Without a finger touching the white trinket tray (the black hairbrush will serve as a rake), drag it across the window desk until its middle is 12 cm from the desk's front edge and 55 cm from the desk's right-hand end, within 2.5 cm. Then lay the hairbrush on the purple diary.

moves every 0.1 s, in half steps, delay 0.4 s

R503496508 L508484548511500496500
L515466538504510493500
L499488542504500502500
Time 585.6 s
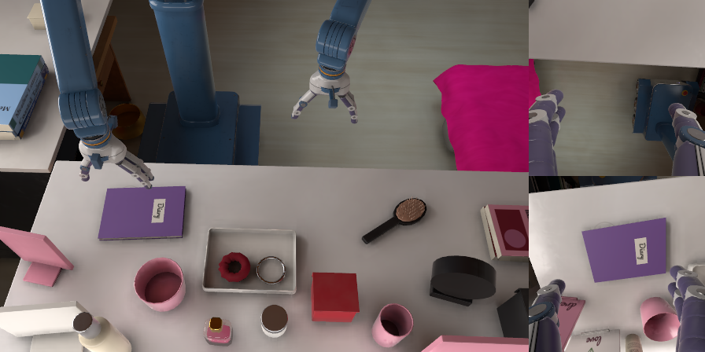C557 R407716389498600499600502492126t500425646i512574647m488574647e395610459 L532717437500600500400500504126t500575645i512426647m488426647e558637515

hold
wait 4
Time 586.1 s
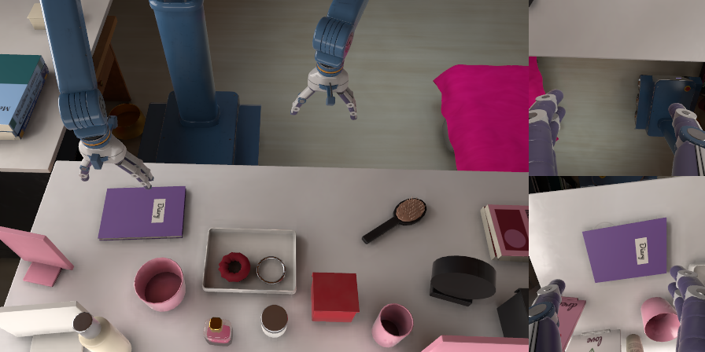C557 R409716389498600500600502493126t500425646i512574647m488574647e395610459 L531716439501600504400501504126t500575645i512426647m488426647e557631513

hold
hold
L515490532
L524492528497494496500
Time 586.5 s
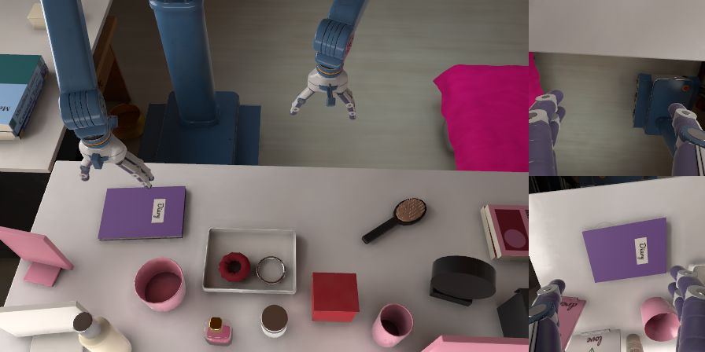C557 R409716389498600500600502493126t500425646i512574647m488574647e395610459 L531716439501600504400501504126t500575645i512426647m488426647e557631513

L540494519494486490500
L561496503490478484500
L589476481479492474500
L612452462468488466500
L629470463464454469500
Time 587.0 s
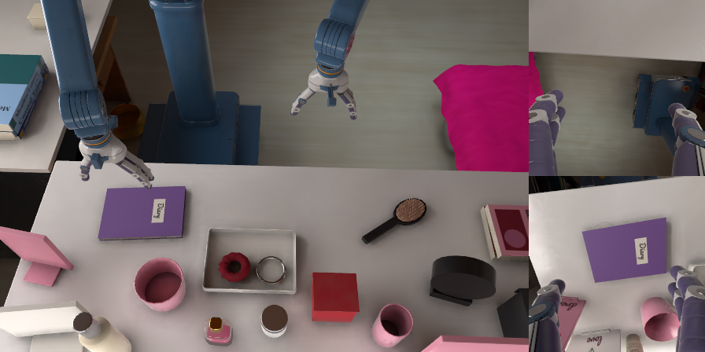C557 R409716389498600500600502493126t500425646i512574647m488574647e395610459 L533716438503600503400503501126t500575645i512426647m488426647e557632513

L621468470460464467500
L625470459459458469500
L609450455454476466500
L642412456445468462500
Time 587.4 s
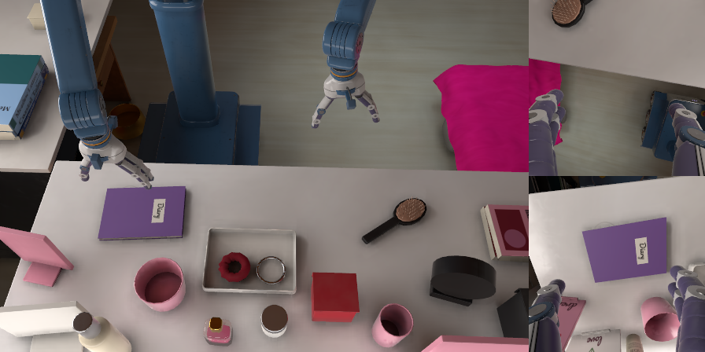C557 R409716389498600500600502493126t500425646i512574647m488574647e395610459 L547713429518598491402517491126t500575645i512426647m488426647e557632514

L647454472440460482500
L625460459438476490500
L584440430442498487500
L547416405448512488500
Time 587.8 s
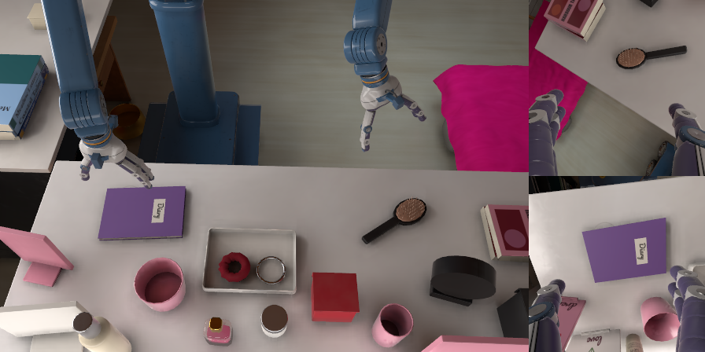C557 R408716389498600500600502493126t500425646i512574647m488574647e395610459 L574707414546583470416531455126t500575645i512426647m488426647e557627511

L514426400458520495500
L485444404469526505500
L464466411481528511500
L446486420494528517500
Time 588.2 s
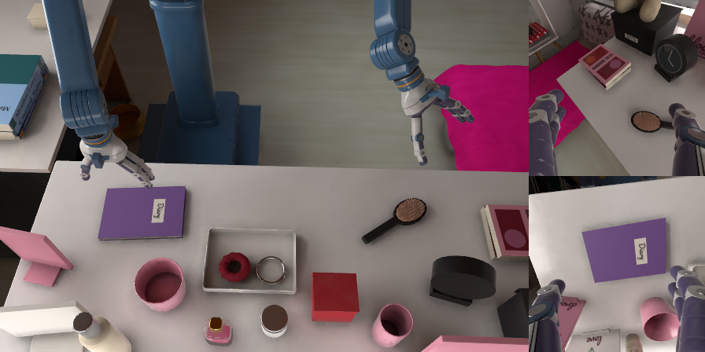C557 R409716389498600500600502493126t500425646i512574647m488574647e395610459 L598696399559562447426513434126t500575645i512426647m488426647e553619503

L431502435504526520500
L424516450514522520500
L427530467522514520500
L434536481528506516500
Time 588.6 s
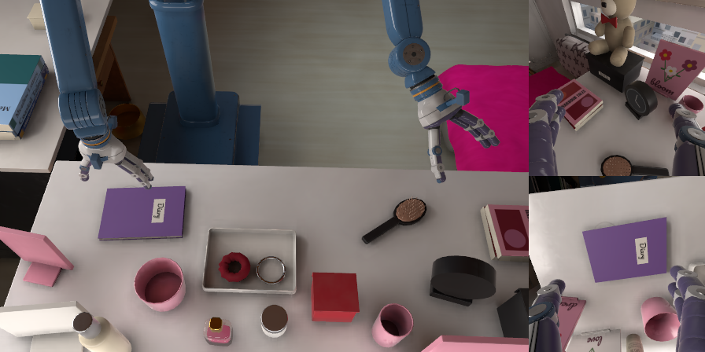C557 R409716389498600500600502493126t500425646i512574647m488574647e395610459 L595687379548551429417500444126t500575645i512426647m488426647e547612490

L444540492532498511500
L450538502531494509500
L456536507527490504500
L465530512524488501500
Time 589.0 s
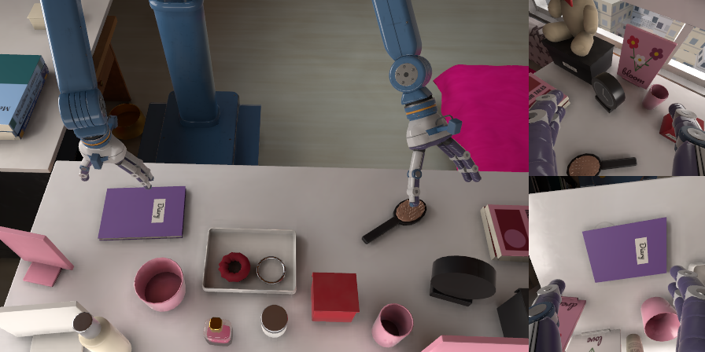C557 R408716389498600500600502493126t500425646i512574647m488574647e395610459 L580694365527564428410490457126t500575645i512426647m488426647e534613472

L474524516519490498500
L480518517514490498500
L487512518510492498500
L492504516508494497500
